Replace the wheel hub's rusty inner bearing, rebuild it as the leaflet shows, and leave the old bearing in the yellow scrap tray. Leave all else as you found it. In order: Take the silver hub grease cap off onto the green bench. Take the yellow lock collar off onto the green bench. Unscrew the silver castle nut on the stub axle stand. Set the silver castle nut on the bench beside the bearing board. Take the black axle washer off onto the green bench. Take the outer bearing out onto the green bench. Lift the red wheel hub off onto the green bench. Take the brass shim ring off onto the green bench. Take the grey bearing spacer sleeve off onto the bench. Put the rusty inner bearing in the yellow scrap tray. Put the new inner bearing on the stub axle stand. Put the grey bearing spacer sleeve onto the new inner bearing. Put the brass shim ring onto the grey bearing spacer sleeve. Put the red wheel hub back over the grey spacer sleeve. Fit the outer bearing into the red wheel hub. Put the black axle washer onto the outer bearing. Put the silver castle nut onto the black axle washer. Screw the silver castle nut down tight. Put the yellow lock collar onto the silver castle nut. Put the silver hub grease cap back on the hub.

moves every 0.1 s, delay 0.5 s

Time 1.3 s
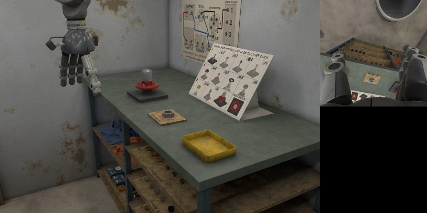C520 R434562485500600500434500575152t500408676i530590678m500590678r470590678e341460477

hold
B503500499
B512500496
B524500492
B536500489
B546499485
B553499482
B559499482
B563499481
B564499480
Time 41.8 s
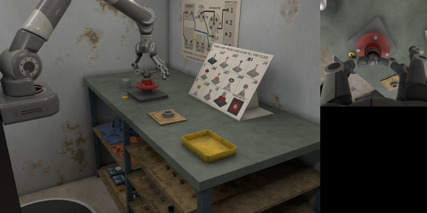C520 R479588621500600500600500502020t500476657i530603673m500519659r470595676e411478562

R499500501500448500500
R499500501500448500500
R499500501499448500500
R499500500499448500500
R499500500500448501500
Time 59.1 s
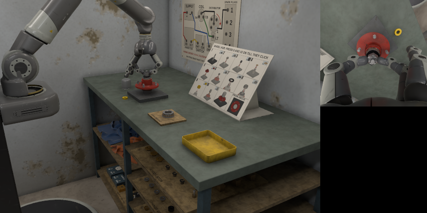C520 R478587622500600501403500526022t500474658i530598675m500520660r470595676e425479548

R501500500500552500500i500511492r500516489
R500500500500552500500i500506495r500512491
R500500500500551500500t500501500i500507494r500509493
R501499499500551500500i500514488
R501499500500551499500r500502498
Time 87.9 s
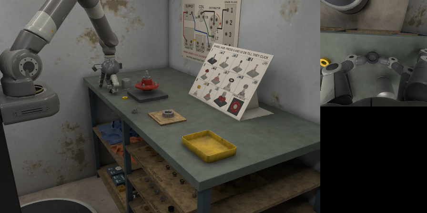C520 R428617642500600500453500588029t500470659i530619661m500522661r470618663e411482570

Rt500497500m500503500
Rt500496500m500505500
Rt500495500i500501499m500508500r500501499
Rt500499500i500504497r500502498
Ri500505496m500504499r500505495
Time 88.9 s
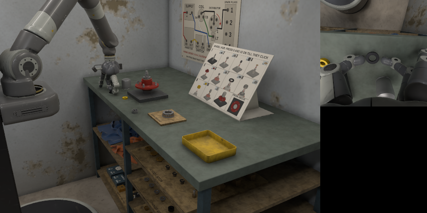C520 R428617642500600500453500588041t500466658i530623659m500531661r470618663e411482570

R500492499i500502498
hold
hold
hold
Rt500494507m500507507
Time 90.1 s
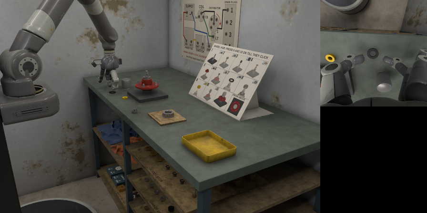C520 R428610642500600500453500588072t500453671i530623659m500548673r470624657e409479567

R504490499t500503499i500502498m500496500
R509480496t500511500m500488500
R518471492t500511500m500488500
R526467489t500510499m500489499
R532465488t500508499m500489499
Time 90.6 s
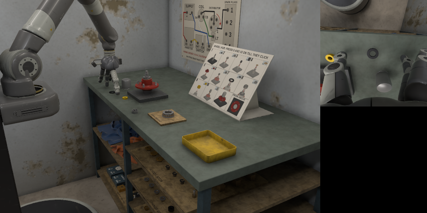C520 R428610642500600500453500588152t500409677i530623659m500591678r470624657e409479567

R534466487t500507500m500489500
R536468485t500506500m500488500
R537470485t500507499m500487500
R539472485t500507499m500488500
R540474484t500508499m500488500
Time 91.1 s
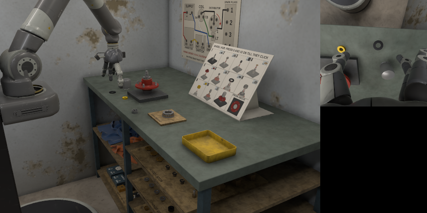C520 R438597638500600501453500588131t500421676i530622659m500575678r470624657e409474558

R541477483t500509500m500488500
R541481483t500509500m500488500
R538496485t500510500m500488500
R532513488t500510500m500495500
R519527493t500510500m500495500
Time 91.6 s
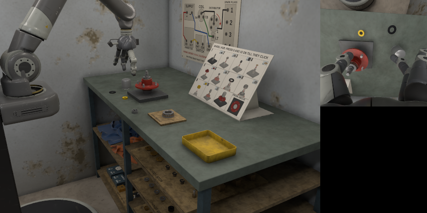C520 R456581631500600501453499588104t500430676i530622659m500558678r470624657e411472552

R506534497t500510500m500497500
R500529499t500512500m500497500
R499519500t500512500
R499509500t500503500i500502498m500493499r500499501
R499503500t500502500i500503497m500499500r500500501
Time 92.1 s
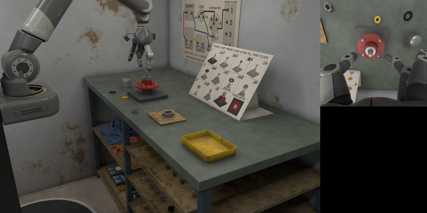C520 R478578622500600500453500588074t500444676i530622659m500542678r470625657e420476550

Rt500503499i500502498m500496499
Rt500510499i500499500m500489498r500495505
Rt500505500i500503497m500498500r500499500
Rt500504501m500497501r500501499
Rt500504501m500498502
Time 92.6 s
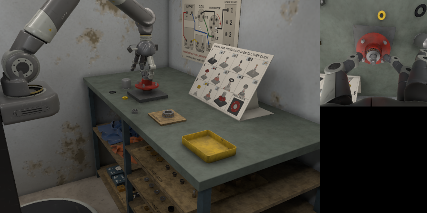C520 R478589622500600500453500588056t500456676i530622660m500536678r470624657e422478551

hold
Rt500505500m500495500
Rt500505500m500500499
Rt500505500i500505496
Rt500505499i500504497m500490498r500502498
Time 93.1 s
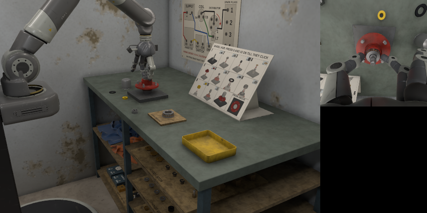C520 R478589622500600500453500588045t500462676i530619662m500531677r470621660e422478551

Ri500501499m500489498r500499500
Ri500498502m500489498r500499501
R500499500t500506498i500498502m500489497r500499501
R500490499t500507498i500498501m500488497
R501478499t500508498i500498502m500487497r500499501
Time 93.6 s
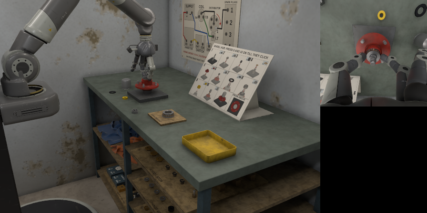C520 R478589622500600500453500588038t500468676i530621661m500529678r470622659e422478551

R502465500500501500500t500509497i500498501m500486496
R506460499500503500500m500485495r500497502
R522476496500507500500t500510497i500501499m500484495
R538498492500511500500t500511497i500502498m500482494r500498501
R545516491499512501500t500512497i500503498m500481494r500495503
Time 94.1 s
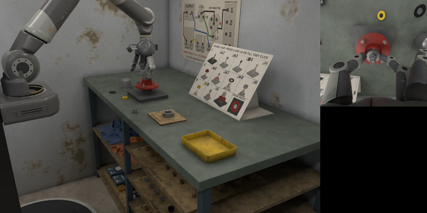C520 R478586622500600500453500588035t500468676i530618663m500527678r470620662e421477550

R543524492500512501500i500503498m500480493r500493505
R540529493500512500500t500513496i500503498m500479493r500492505
R539532492500513499500t500514496m500478492r500493504
R536535493500513499500t500515496i500499501m500477492r500495503
R532537493500512499500t500516495m500476491r500496502
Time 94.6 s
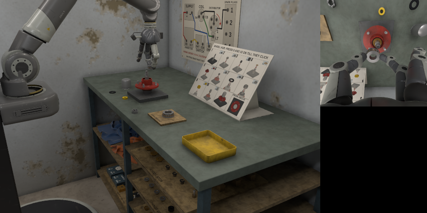C520 R487574620500600501462500592035t500468676i530612667m500526678r470616664e423478550

R526539495501511499500
R521540496501511499500t500517495i500498501m500474490r500497502
R512533498500509499500t500518494m500473489r500497502
R505524500500506499500i500497502m500472489r500497502
R501515500t500519494i500495503m500470488r500496502
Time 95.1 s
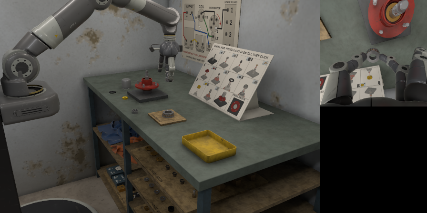C520 R511592615499600499487500599034t500469676i530614666m500526678r470606671e439498556

R500510500t500520494i500494504
R500505500t500521493i500495503m500468487r500497502
Ri500495503r500497501
hold
Ri500496502m500468487r500497501
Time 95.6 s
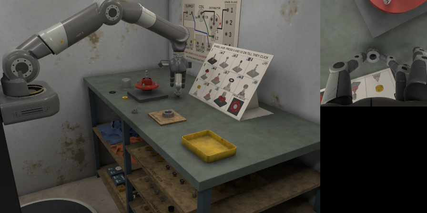C520 R519610614499600499503501600034t500469676i530610668m500526678r470601673e445508559

Rt500516495i500498501m500475491
Rt500506499i500501500m500491498r500501500
R499501500500500500500t500499500i500502499m500501500
Rt500498500m500502500
Rt500497500m500503500
Rt500496500m500503500
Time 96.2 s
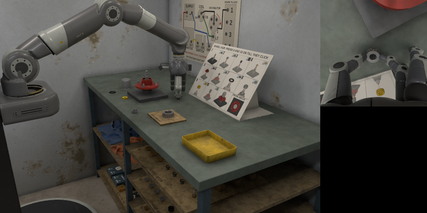C520 R519611614500600500503500600034t500469676i530602674m500526678r470596676e445508558

Rt500487500i500511493m500514500r500513493
Rt500486500i500514491m500516500r500517490
Rt500491500i500516488r500516490
Rt500496500r500515489
Ri500508493m500502500r500512491
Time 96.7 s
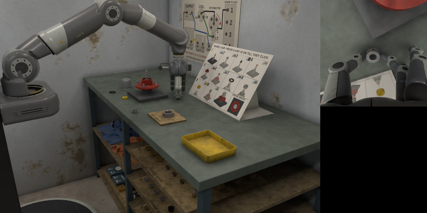C520 R519612614500600500503500600039t500466676i530603673m500529678r470597675e445508558

hold
R500498500r500504497
R500490500
R499480501500499500500i500501499
R493468502500495500500r500502498
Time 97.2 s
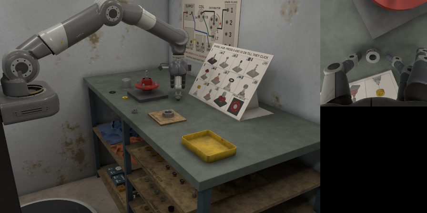C520 R519612614500600500503500600067t500454676i530619662m500544678r470616664e445508558

R485461503500490500500r500502498
R477459504500488500500
R470462505500488500500
R466466507499487500500r500503497
R463468507499487501500
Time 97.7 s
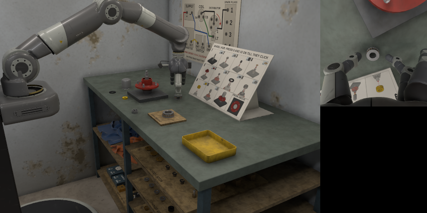C520 R518606614500600500502500600068t500453676i530624657m500545678r470623659e443503557

R461470508500487501500
R460473508500487501500
R457478508499488501500
R457487509499488501500
R469509507500491501500
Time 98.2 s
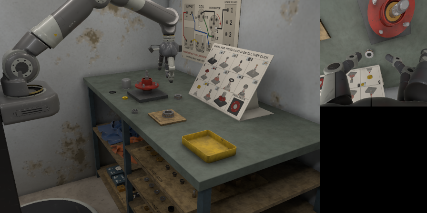C520 R505587616501600500481500598068t500453676i530624657m500545678r470622659e433489554

R484531503500494501500
R494541501
R498538501
R499528500
R500519499
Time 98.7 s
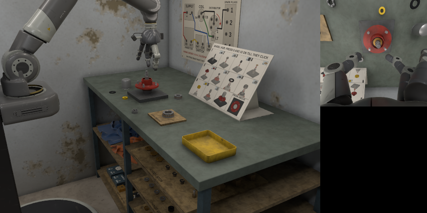C520 R481574621501600501456500590068t500453676i530624657m500545678r470622659e419476550

R500509499
hold
hold
hold
Rt500504500m500496500r500502498
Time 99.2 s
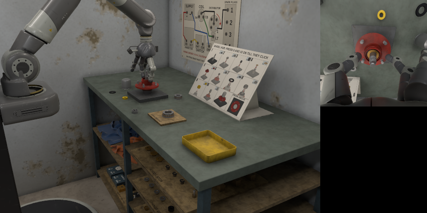C520 R478592622499600500453500588068t500453676i530624657m500545678r470622659e423479552

Rt500505500m500495500
Rt500505500m500495500
Rt500505500m500495500r500503497
Rt500505500m500495500
Rt500505500m500495500
Rt500500499m500495500
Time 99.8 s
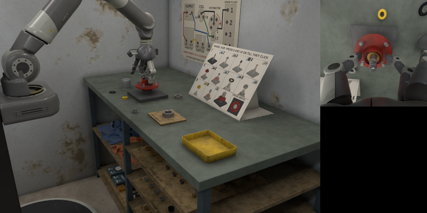C520 R478594622500600500453500588063t500456676i530624657m500542678r470622660e424480552

Rt500507498i500499501m500489497r500503497
Rt500522494i500494505m500468489r500500499
Rt500536487i500493506m500451477r500497503
R500499500t500539485i500492506m500447473r500494505
Rt500539485i500492506m500446473r500494504
R500497501i500492506r500493505
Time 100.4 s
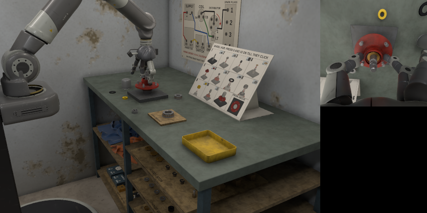C520 R478594622500600500453500588053t500459676i530624657m500536678r470621661e424480552

R500487501i500492505r500495504
R500473500t500538486i500492505r500493504
R500456500i500492505r500496502
R501443499i500492505r500499500
R504442497i500492504
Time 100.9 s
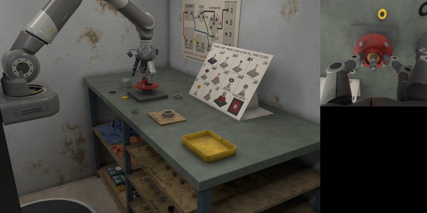C520 R478594622499600500453499588049t500462675i530613666m500535677r470611668e424480552

R510449492i500493503
R524470482
R538491473i500496502
R544507469499500500500
R543514469
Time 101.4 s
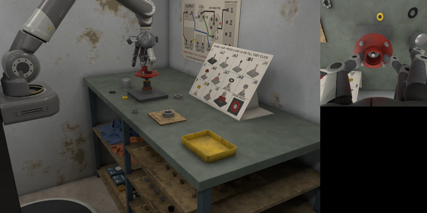C520 R479572621500600501453499588049t500462675i530601674m500535677r470602674e418474549

R540517471
R540519471
R539522471
R537525472
R535527474
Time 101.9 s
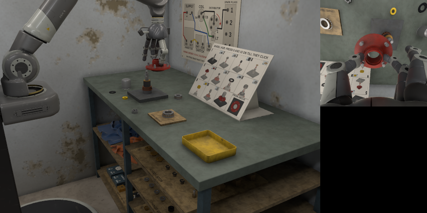C520 R496568610500600500453500588049t500462675i530595676m500535678r470602674e423476546

R534529476
R530533478
R525535481
R516531488
R508523494e510513495
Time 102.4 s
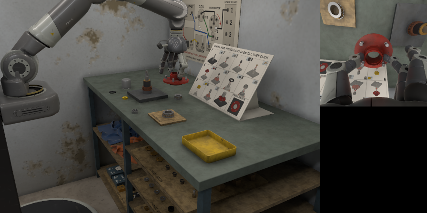C520 R519584593499600500453500588049t500462675i530594677m500535677r470602674e439489542

R502514499
R500507500
R498501501
hold
R499498500
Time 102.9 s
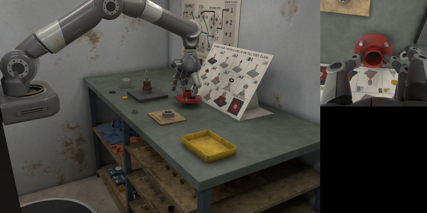C520 R531603585499600500453500588049t500462675i530594677m500535678r470602674e449502540

hold
R500500500t500531490i500501500m500453481r500506497
Rt500526495i500505497m500459488r500510494
R499500500t500497506i500515492m500490503r500507496
Rt500467507i500517491m500530506r500511492
Rt500448499i500521487m500546501r500515488
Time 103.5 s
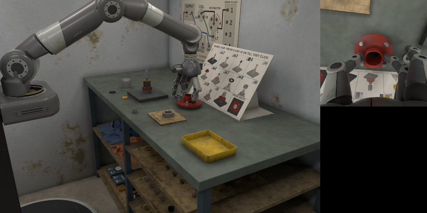C520 R531605585500600500453500588049t500462675i530594677m500535677r470602674e450503540

Rt500454495i500515489m500550496
Rm500532493r500510491
Rt500488496i500505496m500515496
Rt500497499i500505496r500503497
R500498500t500501499m500496500r500504497
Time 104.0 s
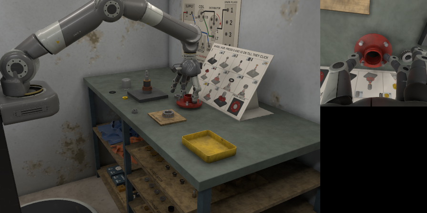C520 R531606585500600500453500588099t500436683i530614666m500559684r470614666e450503540

R500490500t500510499i500502498m500488500
R500479500t500510499m500489500
R496467502t500510499m500490499
R492459506t500508499m500490499
R483459512t500507500m500489500
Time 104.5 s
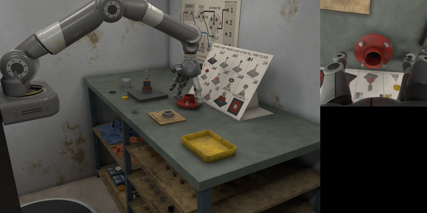C520 R531606585500600500453500588152t500410677i530623659m500590678r470621660e450503540

R474465518t500506500m500488500
R468471523t500506500m500488500
R465476525t500507500m500488500
R463481526t500508500m500488500
R462485527t500509500m500488500
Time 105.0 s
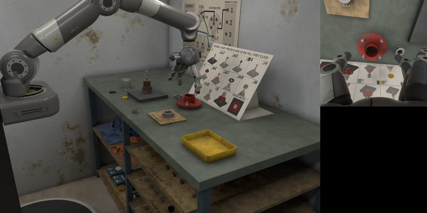C520 R527588587501600500453500588122t500425676i530622660m500570678r470625657e444494540

R461488528t500509500m500488495
R461491528t500509500m500488490
R460493528t500509499m500487483
R460496529t500510500m500489487
R460500529t500510499m500497492
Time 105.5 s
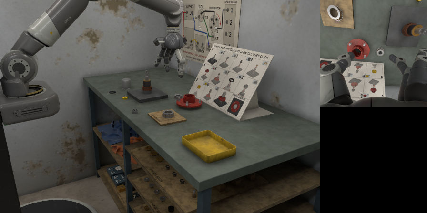C520 R508575601501600500453500588093t500435676i530622660m500551678r470625657e431482543

R463507527t500512493m500497498
R474522518t500512488
R487537509t500512484
R496542502t500510490
R500538500t500507499i500501499m500490496r500497503
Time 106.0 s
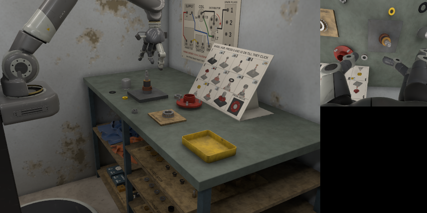C520 R488572615501600500453500588063t500446676i530622660m500533661r470625657e423477546

R500527500t500495504i500503497m500499500r500500499
R500518500t500498498m500502501
R500509500t500500496r500501499
Rt500504496
Rt500507498i500501499m500488495r500502498
